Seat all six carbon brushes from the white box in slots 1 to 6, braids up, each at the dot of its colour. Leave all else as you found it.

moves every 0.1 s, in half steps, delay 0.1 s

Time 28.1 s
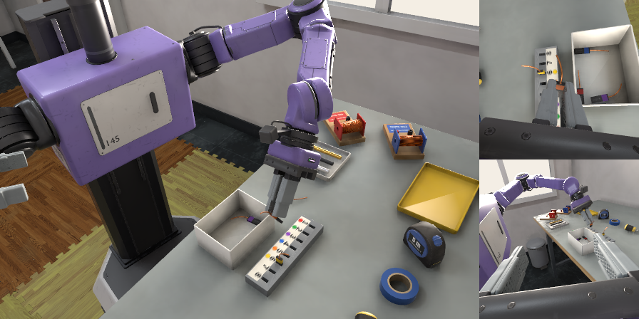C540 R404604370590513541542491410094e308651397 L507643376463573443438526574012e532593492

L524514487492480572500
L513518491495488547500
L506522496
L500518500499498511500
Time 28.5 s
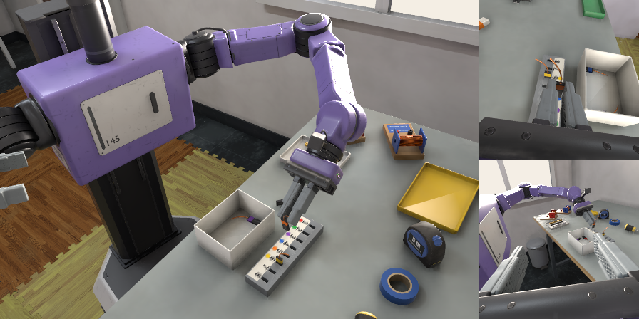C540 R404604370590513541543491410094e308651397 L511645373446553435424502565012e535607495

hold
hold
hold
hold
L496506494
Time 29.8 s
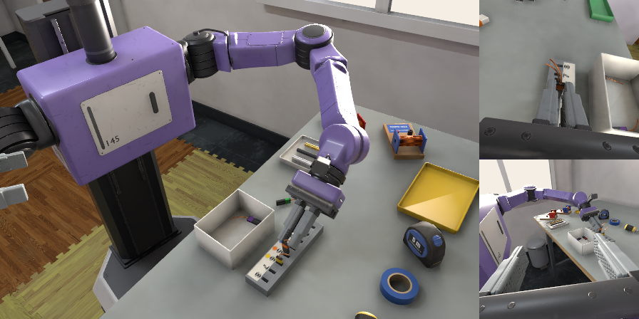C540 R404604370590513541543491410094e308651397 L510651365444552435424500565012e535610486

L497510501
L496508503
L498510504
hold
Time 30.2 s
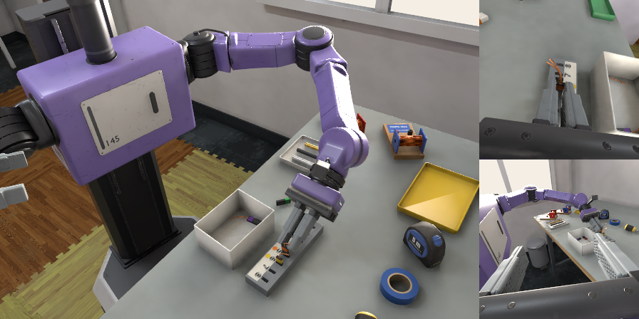C540 R404604370590513541543491410094e308651397 L510653364444552435424500565012e535611486

hold
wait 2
L499506502
L499510502500500500510
L498512504500500500506
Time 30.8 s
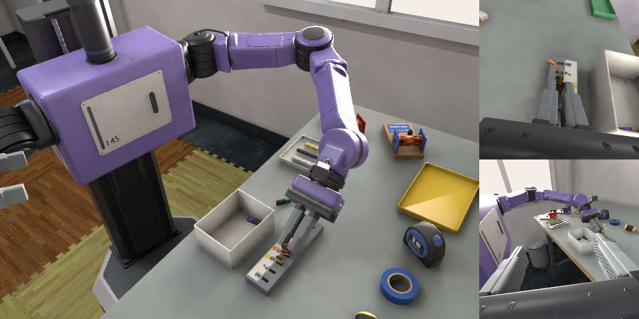C540 R404604370590513541543491410094e308651397 L510653364444552435424500565012e535612486

hold
hold
hold
L497500501
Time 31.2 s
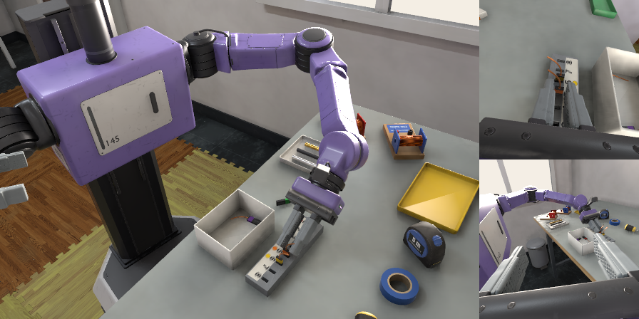C540 R404604370590513541543491410094e308651397 L510655364444552435424500565018e535612486

hold
hold
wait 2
L502486510500500496500
L507470519498502490500
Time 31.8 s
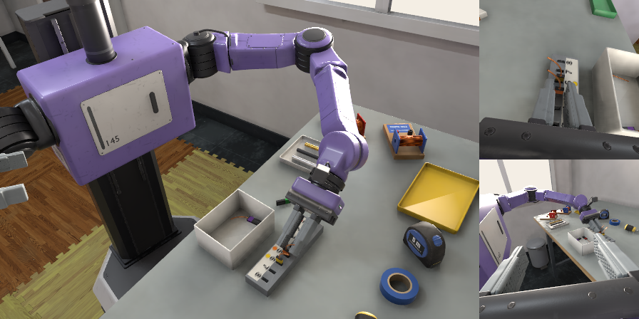C540 R404604370590513541543491410094e308651397 L510655364444552435424500565018e535612485

L508450526498506472500e497458501
L501440529498512454500e493434505
L490444526497522432500
L476458522499530415500
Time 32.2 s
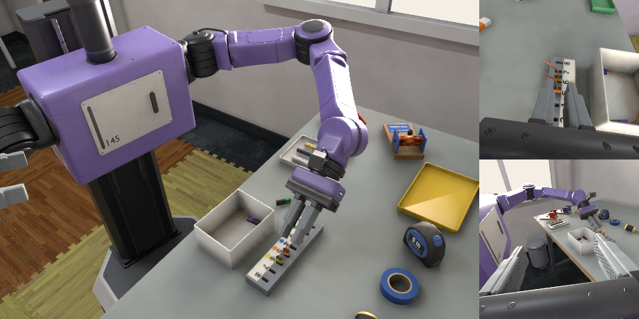C540 R404604370590513541543491410094e308651397 L512649367449557436426509567018e535606489

L463472513501540401500
L454480507503548393500
L446484505507558388500
L441486503513564386483
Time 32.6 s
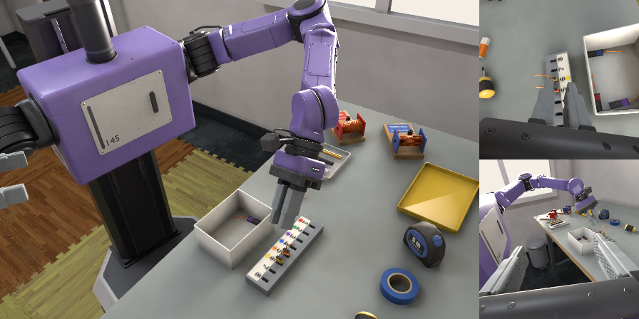C540 R404604370590513541543491410094e308651398 L507643369471577443453540579018e531591486

L437486503519570391500
L435488502525572397500
L435490502529570407500
L437494501531568417500
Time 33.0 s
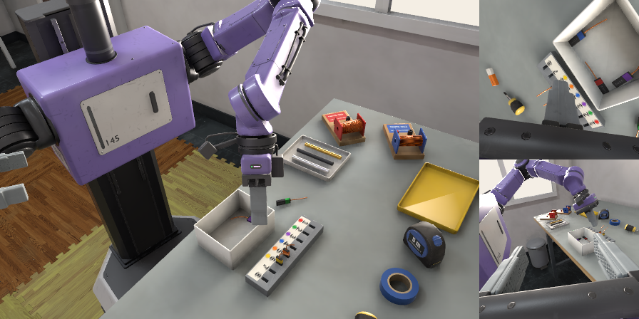C540 R404604370590513541543491410094e308651398 L497641369503589455512544589000e520574475

L442500501529562430500
L448510502529554441500e414470430
L459518502524542456500e433484441
L468524502519530469500
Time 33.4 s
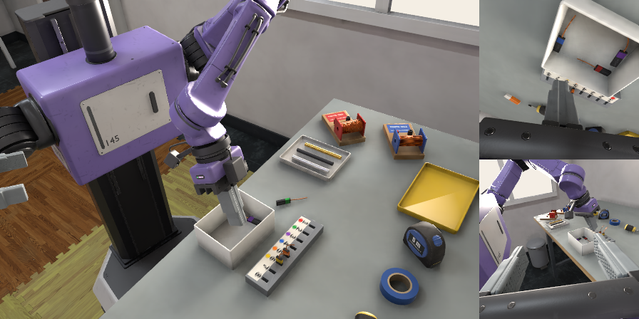C540 R404604370590513541543491410094e308651397 L488640369526590464556516581000e505564464

L481520502510518483500
L490512502
hold
hold
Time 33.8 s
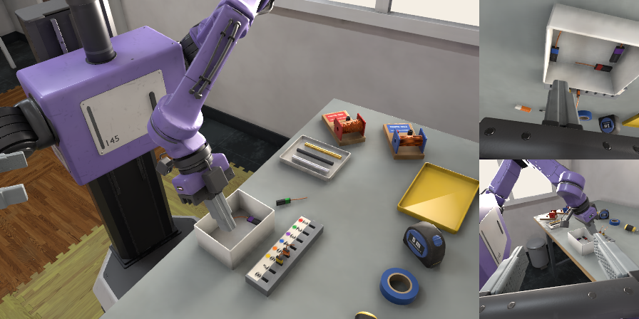C540 R404604370590513541543491410094e308651397 L484643369534588468568501574000e498562459

hold
L492512503499502502500
L488526503496502503500
L483544503495502506500
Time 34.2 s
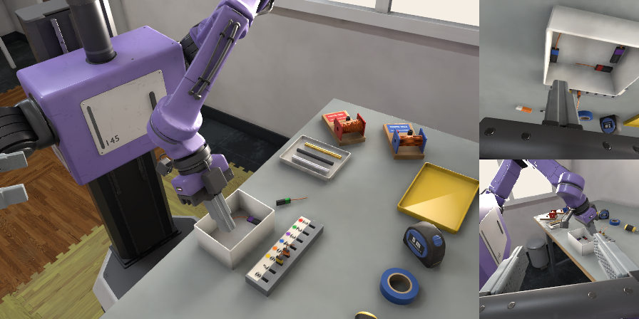C540 R404604370590513541543491410094e308651398 L484644369534588467568501573000e498562459

L481556502495502506500
L486564502496502505500
L490566502
L495560502
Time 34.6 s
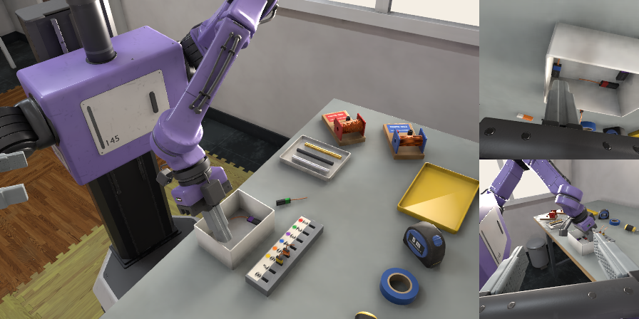C540 R404604370590513541543491410094e308651398 L482652369531588465569505572000e499565457

L496548503
L498534504
L498522504
L503512508
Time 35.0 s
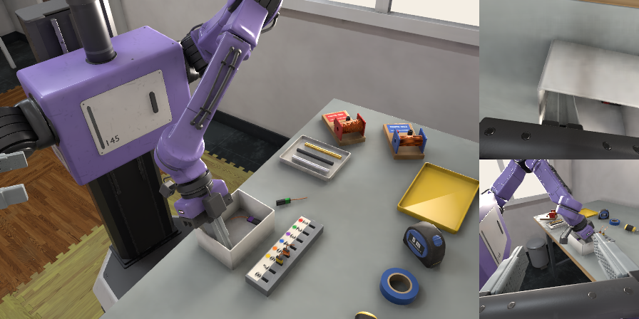C540 R404604370590513541543491410094e308651398 L481660369531588464569505572000e500568454

L507506512
L515502520
L519502525
L519502525
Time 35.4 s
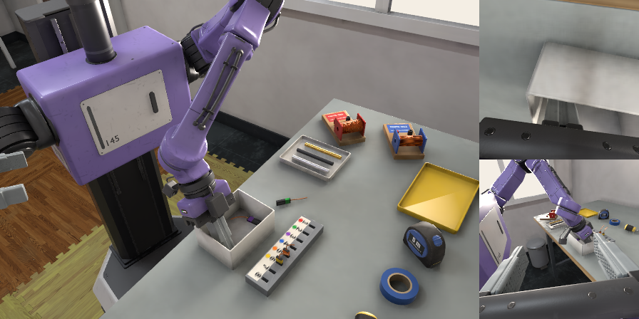C540 R404604370590513541543491410094e308651398 L483660371531588464569505572000e500568454

L516502521
L511500514
hold
hold
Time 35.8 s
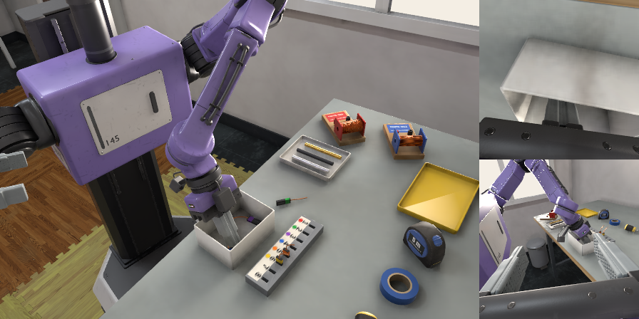C540 R404604370590513541543491410094e308651398 L486660374531588464569505572000e503567457

hold
hold
hold
hold
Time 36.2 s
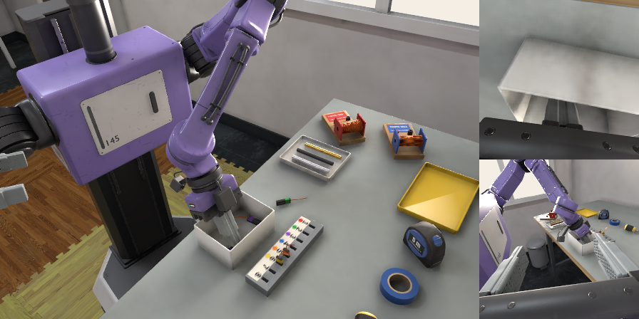C540 R404604370590513541543491410094e308651398 L486660374531588464569505572000e503567458

L497488496498514499500
L497474492499530497517
L494454486497548492500
L493444483496560489500
L490442484494560488500
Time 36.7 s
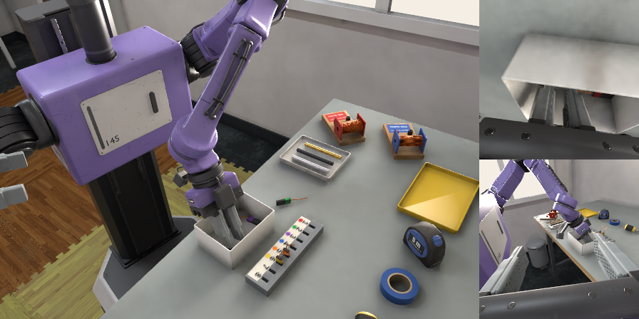C540 R404604370590513541543491410094e308651398 L485657372527588460578504563018e505566460

L491450487494552488500
L493468492496534494500
L495482496497518496500
L498494499
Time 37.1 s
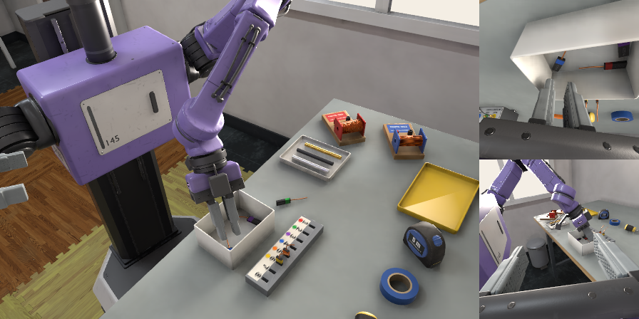C540 R404604370590513541543491410094e308651398 L484649370519585451593501537018e508565466

hold
hold
L496504503498508504500
L496508503499518506500
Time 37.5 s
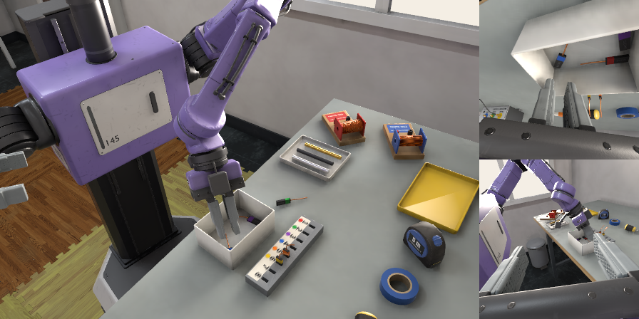C540 R404604370590513541543491410094e308651398 L484648370518585450594500534018e508565467

L495520502497524510500
L496532503497524512500
L496546503497518510500
L496552503
